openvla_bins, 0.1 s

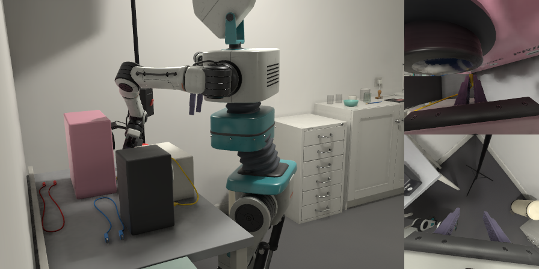R -34 -116 1932, -10 96 28, 40 -22 89, 70. L -302 150 1455, -17 86 -48, -29 42 86, 11. Base. Camera 520, -3 -97 -23

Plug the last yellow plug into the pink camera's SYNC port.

128 128 128 128 128 128 140 127 128 128 128 128 128 0 128 128 128
